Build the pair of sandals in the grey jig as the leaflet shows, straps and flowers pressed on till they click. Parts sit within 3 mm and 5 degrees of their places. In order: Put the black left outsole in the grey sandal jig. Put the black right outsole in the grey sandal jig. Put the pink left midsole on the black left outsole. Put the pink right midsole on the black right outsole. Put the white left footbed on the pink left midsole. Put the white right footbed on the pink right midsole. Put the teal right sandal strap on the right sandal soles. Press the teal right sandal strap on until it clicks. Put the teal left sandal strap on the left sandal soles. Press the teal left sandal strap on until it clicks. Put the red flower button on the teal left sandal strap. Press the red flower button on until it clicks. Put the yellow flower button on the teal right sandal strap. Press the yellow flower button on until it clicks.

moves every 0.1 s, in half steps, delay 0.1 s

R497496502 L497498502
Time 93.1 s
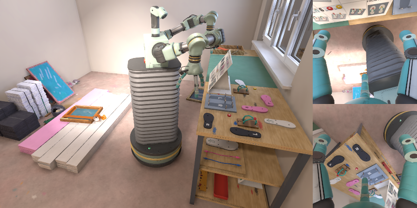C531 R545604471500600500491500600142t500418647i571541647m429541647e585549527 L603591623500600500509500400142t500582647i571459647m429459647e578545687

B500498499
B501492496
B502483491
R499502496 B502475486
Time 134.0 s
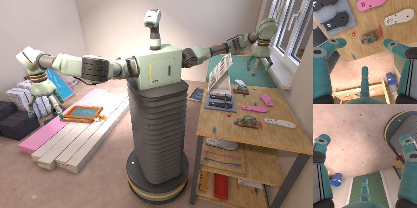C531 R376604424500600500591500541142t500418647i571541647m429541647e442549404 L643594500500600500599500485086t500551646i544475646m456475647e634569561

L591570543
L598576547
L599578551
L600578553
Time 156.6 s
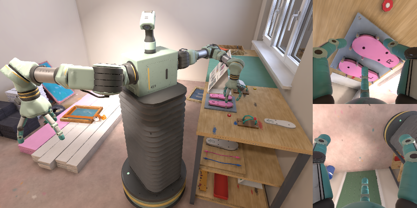C531 R390603386500600500582500558142t500418647i571541647m429541647e459549380 L626651525500600500432500427084t500550647i543475647m457475647e601586591

L605484425500476500500t500501500m498499500
L607494423500476498500
L607496423500476498500
L605496423500476498500
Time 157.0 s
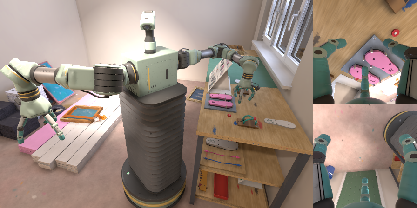C531 R390603386500600500582500558142t500418647i571541647m429541647e459549380 L642647513499600500442500419086t500551647i544474647m456475647e613582577

Re500502500 L607496423500476498500e553478384
L607498423500476498500
L609496423500476498500
L607496423500476498500
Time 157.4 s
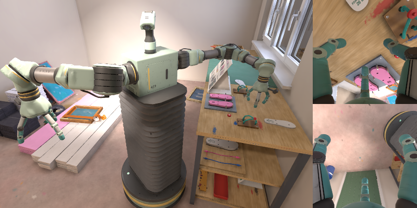C531 R390603386500600500582500558142t500418647i571541647m429541647e458549380 L660647500499600500453500411086t500551647i544474647m456475647e622579558

L605500425500476498500
L594510432500478498500
L583522442500480498500
L554532460500486498500
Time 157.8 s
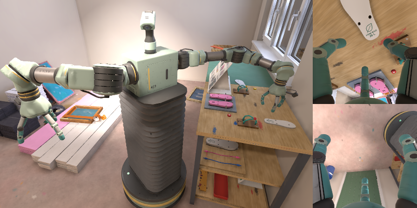C531 R390603386500600500582500558142t500418647i571541647m429541647e458549380 L678648488499600500466500406086t500551647i544474647m456475647e627578535

L528538479
L510530497
L500516504
hold
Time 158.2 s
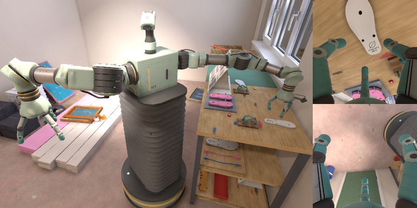C531 R390604386500600500582500558142t500418647i571541647m429541647e458548380 L685654482499600501472500404086t500551647i544474647m456475647e627583520

hold
hold
L496512500
L494528501
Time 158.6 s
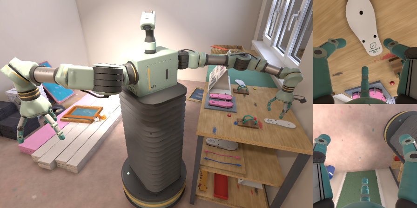C531 R390603386500600500582500558142t500418647i571541647m429541647e458548380 L686654482500600500472500404086t500551647i544474647m456475647e627584520

L492548501498500500500
L492558499
L494558501
L496552500
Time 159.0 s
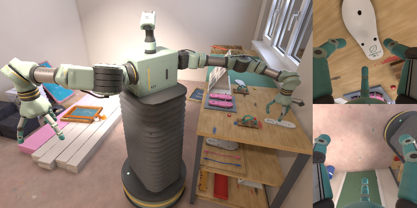C531 R390604386500600500582500558142t500418647i571541647m429541647e458548380 L685661482500600500472500404086t500551647i544474647m456475647e627587519

L496544500500502498500
L496534502t500496500i497502500m504502500
Lt500488500i490506500m510506500
L496504502t500488500i490506500m511506500
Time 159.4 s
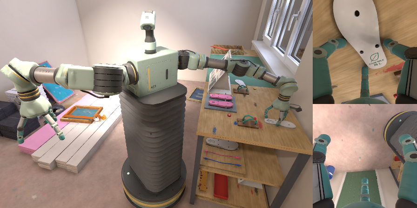C531 R390603386500600500582500558142t500418647i571541647m429541647e458548380 L685669482500600500471500404085t500550647i544474647m456475647e626592517

Lt500488500i490506500
Lt500501500i490506500m499499500
Lt500497499i496503499m504503500
Lt500493498i493505498m509506499
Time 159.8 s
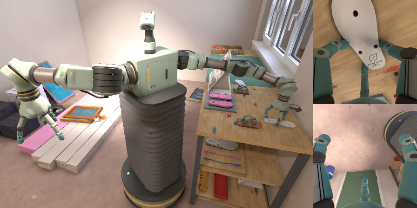C531 R389604386500600500582500558142t500418647i571541647m429541647e458549380 L685669482500600500471500404074t500542648i538477647m459476647e626593517

Lt500489497i490507497m514508498
hold
L498502500498500500500t500489498i490507498m513508498
Li493507498m511508498
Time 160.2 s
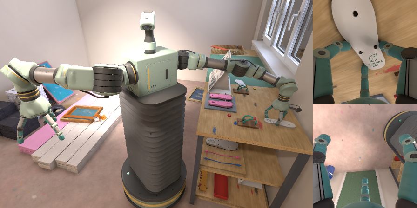C531 R389604386500600500582500558142t500418647i571541647m429541647e458549380 L685669482500600500471500404068t500541646i534479646m461477646e626593517

Li494507499
hold
hold
L496492502i494506499m508506499
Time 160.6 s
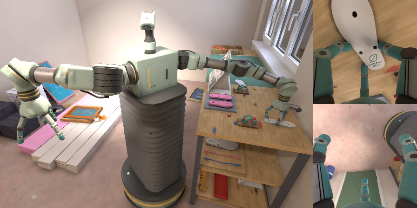C531 R390604386500600500582500558142t500418647i571541647m429541647e458549380 L685670482500600500471500404063t500539646i532479646m465478646e626593516

L496478502
L496458502
L496438502
L493412507t500488498i492508498m507506499
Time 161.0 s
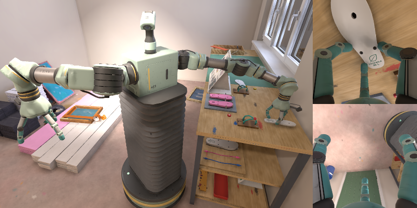C531 R390603386500600500582500558142t500418647i571541647m429541647e458549380 L685667482500600500471500404058t500538646i530480646m470481645e626591518

L485394516
L466400538500498500500
L442422562
L422454584
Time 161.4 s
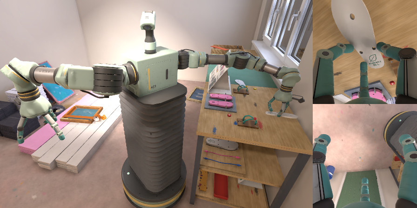C531 R390604386500600500582500558142t500418647i571541647m429541647e458548380 L683652484500600499471500404051t500536646i527481646m474481646e627582527

L411478595500498500500
L404492602
L402498602500498502500
L402498602500498502500
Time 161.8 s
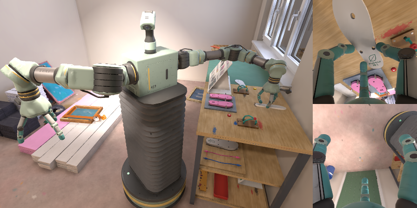C531 R390603386500600500582500558142t500418647i571541647m429541647e458548380 L670647499501600500473500404049t500535646i525482645m474481646e624579552

L402498602t500492498i498505499m501505499
L402498604500498500500t500493498i499504499m500504499
L402498604500496500500t500494498i500504499
L402498604m499503499e420530606
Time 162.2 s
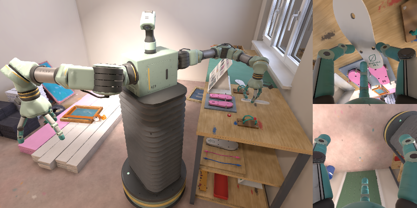C531 R390603386500600500582500558142t500418647i571541647m429541647e458549380 L654647516501600500474500404049t500534646i525482645m474481646e614582574

L402498604500496502500m500504499e414534601
L404498602t500492498i498505499m502505499
L404498602500498502500
L404498602500498502500t500489497i495507498m505507498e392514587
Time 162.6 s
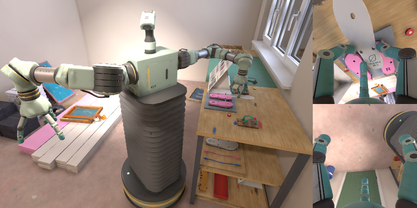C531 R390603386500600500582500558142t500418647i571541647m429541647e459549380 L638647533501600499476500403049t500534646i525482645m474481645e600587593

L402498604t500489498e384510582
L407508600e383510572
L415518591500498500500e383514560
L440530564t500491498i497506499m503506499
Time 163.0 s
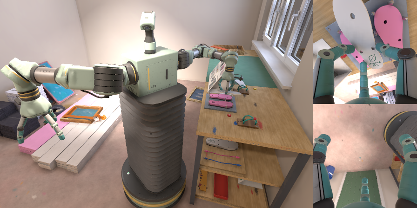C531 R390604386500600500582500558142t500418647i571541647m429541647e459549380 L622648550500600499477499403048t500534646i525482645m474481645e580589607

L465538536500498500500t500493499i499504500m501504500
L487534513t500495499i501503500m499503500
Lt500496499i502503500m498502500
Lt500497499i503502500m497502500
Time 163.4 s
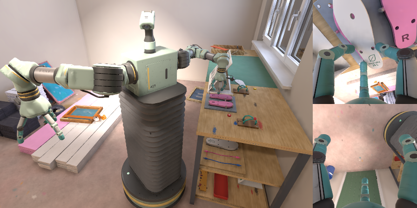C531 R389604386500600500582500558142t500418647i571541647m429541647e459549380 L615653558501600499477499403048t500533647i525482646m474481646e569592612

Li504502500m496502500
Lt500497499
hold
Lt500502500i501500501m500501501
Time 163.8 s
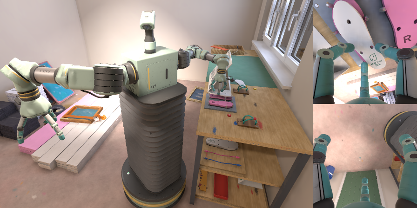C531 R390603386500600500582500558142t500418647i571541647m429541647e459549380 L615654558500600499478499403050t500532646i528483646m470483646e569592612

hold
hold
hold
hold
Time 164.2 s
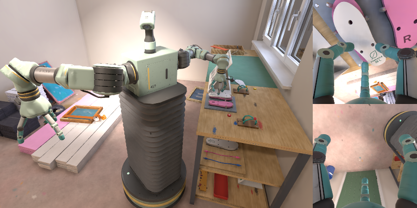C531 R390603386500600500582500558142t500418647i571541647m429541647e459549380 L615654558500600499478499403051t500533646i529483647m470483646e569592612

L494498501500490502500t500508500i506496500m494496500
L488500501498478502500t500511500i509495500m491494500
L482500502498468504500m492495500
L480500502496462504500e484522504
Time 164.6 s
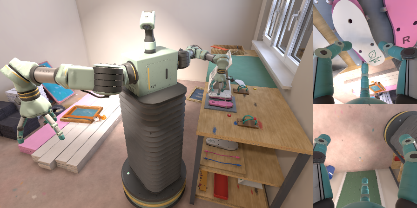C531 R390603386500600500582500558142t500418647i571541647m429541647e459549380 L614654558499600499484499401066t500542646i535480647m465479647e569592612

L478500502497460506500e486524501
L478502502497458506500e484526502
L478502502499458506500e486522501
L478502502499458506500e484522502
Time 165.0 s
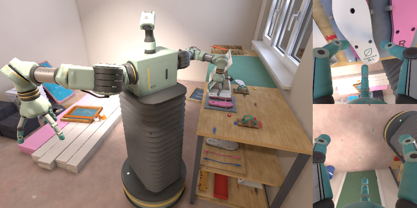C531 R390603386500600500582500558142t500418647i571541647m429541647e459549380 L610655558497600497508497400072t500544646i538478647m462478647e566596613

L478502502499458506500
L478500502499460506500
L480500502499464506500
L482502502498470504500
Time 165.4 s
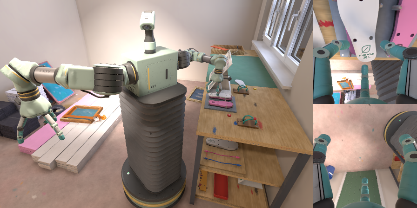C531 R390603386500600500582500558142t500418647i571541647m429541647e459549380 L607655558494600495531497405072t500544646i538478647m462478647e563599613

L488508501498480504500
L492516501500490502500
L496520500
L496522500e498518496
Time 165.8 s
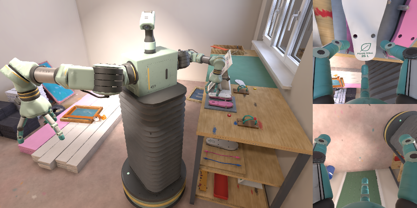C531 R390604386500600500582500558142t500418647i571541647m429541647e459549380 L605657558493600494542498409072t500544646i538478647m462478647e561601613

L498514500e500514496
hold
hold
Lt500496500i496502500m504502500
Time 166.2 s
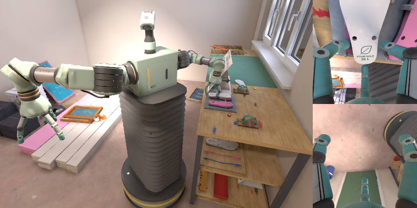C531 R390603386500600500582500558142t500418647i571541647m429541647e459549380 L605660558493600494542498409072t500544646i538478647m462478647e561603613

Lt500489500i490506500m510506500
Lt500489500i490506500m510506500
Lt500489500i491505500m510506500
Lt500499500i497502499m502502499
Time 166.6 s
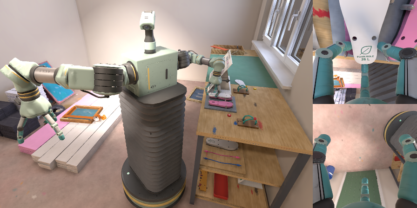C531 R390604386500600500582500558142t500418647i571541647m429541647e459549380 L605660558493600494542498409058t500537647i532481647m468481647e561603613

Lt500499499i495503498m504503498
hold
Li496503498m504502498
Lt500497499i497502499m504501499
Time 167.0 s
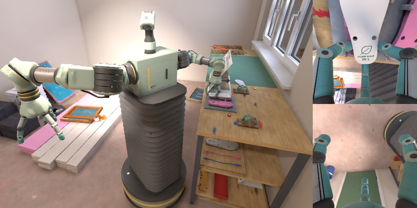C531 R390604386500600500582500558142t500418647i571541647m429541647e459549380 L605660558493600494542498409058t500538647i531482647m468482646e561603613

hold
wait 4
L500500502
hold
hold
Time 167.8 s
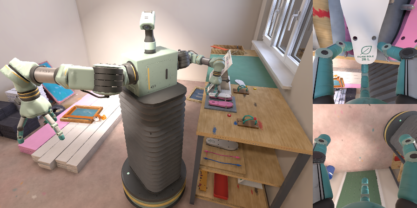C531 R390604386500600500582500558142t500418647i571541647m429541647e459549380 L605660558493600494542498409058t500537646i532482646m468482646e561603613

hold
L500496504500504500500
L503494506502508500500m503502499
L507494507504512500500
L507496509504514500500
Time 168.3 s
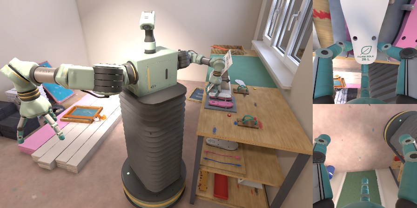C531 R390604386500600500582500558142t500418647i571541647m429541647e459549380 L605660559493600495539498408057t500537646i532482646m468482646e561603613

L507498509504516500500
L507498511504516500500
L507498511506516499500
L507498511506516499500
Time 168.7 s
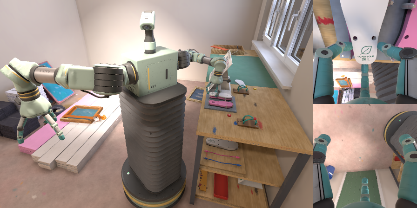C531 R390604386500600500582500558142t500418647i571541647m429541647e459549380 L607660560492600498531500405057t500537646i531482646m468482646e563600613

L507498511506516499500
L507500509504516498500
L505504508502512496500
L500508504499506492500
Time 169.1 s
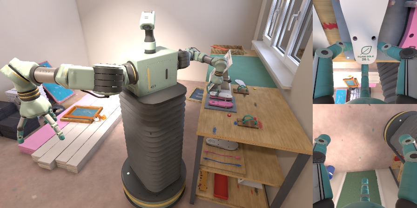C531 R390603386500600500582500558142t500418647i571541647m429541647e459549380 L608660562493600502522503403057t500537646i531482646m468482646e565597613

L498510502497502488500e474522505
L496510500495500488500m503502500
Lt500499500i499501500m501501500
L498502502t500501500i501500500m499500500
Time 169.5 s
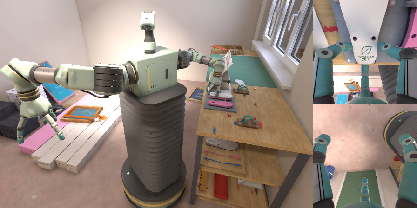C531 R390604386500600500582500558142t500418647i571541647m429541647e459549380 L608662562499600500521500402057t500537646i531482646m468482646e562599613

L500500502500500498500t500502500i502499500m498499500
Lt500504500i503498500m497498500
L498498502t500505500i504498500m496498500
Lt500505500i505497500m496497500
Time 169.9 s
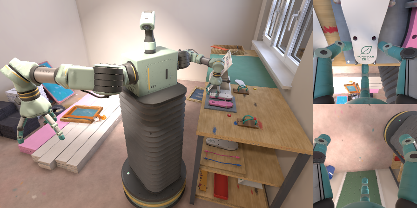C531 R390604386500600500582500558142t500418647i571541647m429541647e459549380 L608662562500600500521500402063t500540646i534481646m465481646e561600613

hold
Li503498500
L498488500
L498468500
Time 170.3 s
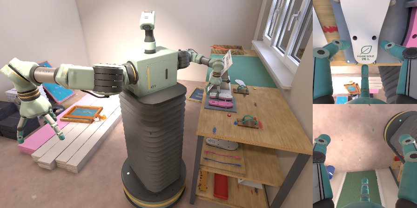C531 R390604386500600500582500558142t500418647i571541647m429541647e459549380 L608662562500600500521500402071t500544646i538478646m462478646e560600614

L505446485500492500500t500509500i507496500m492496500
L518432462500480500500t500510500i509495500m491495500e553480487
L533438428500464500500e591496467
L546458399500448500500e621510446
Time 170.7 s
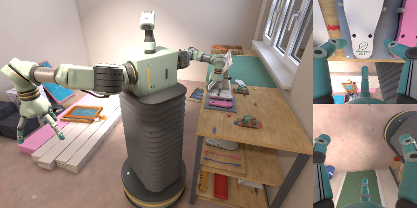C531 R389604386500600500582500558142t500418647i571541647m429541647e459549380 L610654559500600500527500404087t500552646i544474647m455475646e563597613

L554478380500438500500e636518428
L558492374500434500500e640512412
L560496371500432500500
L560496373500432500500e629470401
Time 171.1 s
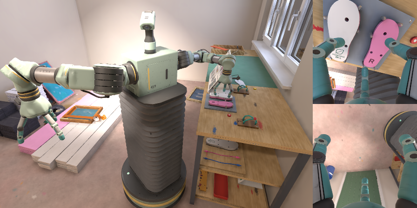C531 R390603386500600500582500558142t500418647i571541647m429541647e459549380 L619650539500600500557500418092t500554646i547473646m454473646e584599603

L560494371500432498500e622438397
L560494371500432498500e616410392
L557496370500430498500
L555500370498430500500
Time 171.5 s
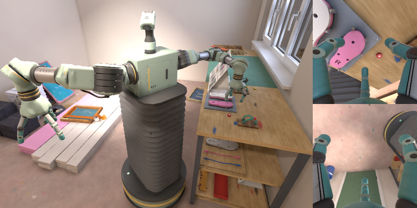C531 R390603386500600500582500558142t500418647i571541647m429541647e459549380 L629650518500600501584501446092t500554646i547473646m453473646e605591586

L556510372498432500500
L552528380498436498500
L543556403498448498500
L526586437498466498500
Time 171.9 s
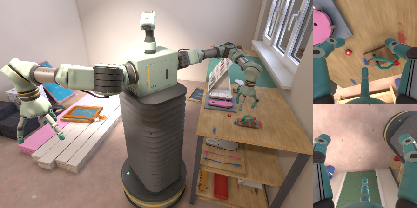C531 R390604386500600500582500558142t500418647i571541647m429541647e459549380 L639653497500600501598501481092t500554646i547473646m453473646e619578565

L513596471
L503584494
L500556502
L498528504
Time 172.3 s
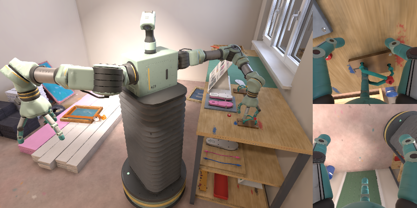C531 R390603386500600500582500558142t500418647i571541647m429541647e458549380 L641667490500600500600500492091t500554646i547473646m455473645e624579553

hold
Lm497500503
hold
Lm495499504
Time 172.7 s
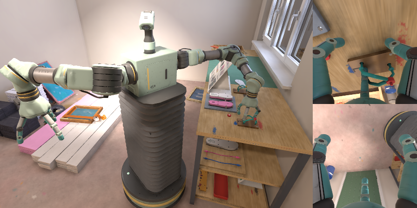C531 R389604386500600500582500558142t500418647i571541647m429541647e459549380 L641667490499600497600501492090t500554646i547473646m456474644e623580553

hold
R502488502e502492500 L499510508m494499504e504494483
R502474502e502478500 L499498508m493499504e504482481
R502456502e502460500 L501480508m493498504e504462481
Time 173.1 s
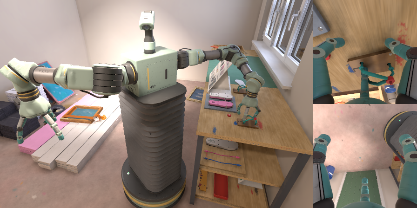C531 R389603386500600500582500558142t500418647i571541647m429541647e459549380 L641667490498600496600501492090t500554646i547473646m456474646e623580554

R500442502e500446502 L501458506m493498503e505448485
R498432502e500438504 L498438504e503442492
R496436502e502442502 L496432502m502501498e502444496
R494438503e504444502 L494434505m504501498e502444496
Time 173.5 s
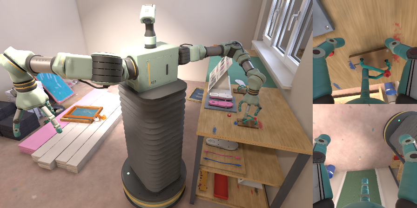C531 R390594386500600500582500558142t500418647i571541647m429541647e458540380 L642661491500600500600500492095t500554646i547473646m449472649e624573552

R496448502e504450500 L498444502m504501498e501448494
R498450502e504454498 L500448502e501448494
R500448502e504452498 L500446500e501448494
R500444500e504448498 L498442500e501444494
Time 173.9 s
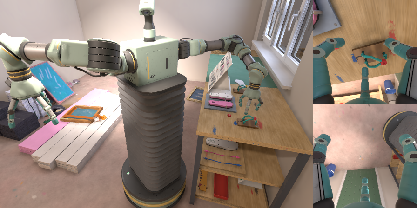C531 R390585386500600500582500558142t500418647i571541647m429541647e458531380 L641652491500600500600500492092t500554646i547473646m453473647e624564553

R498444502e504448498 L498442502e501442494
R498454502e504454496 L498452502e503444490
R496470502 L498468502e503460490
hold
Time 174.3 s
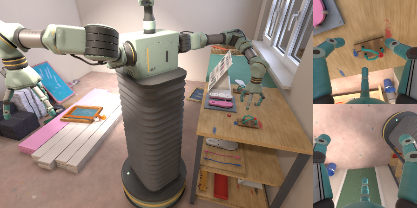C531 R390576386500600500582500558142t500418647i571541647m429541647e458522380 L641643491500600500600500492092t500554646i547473646m453473647e624555553

hold
hold
hold
hold
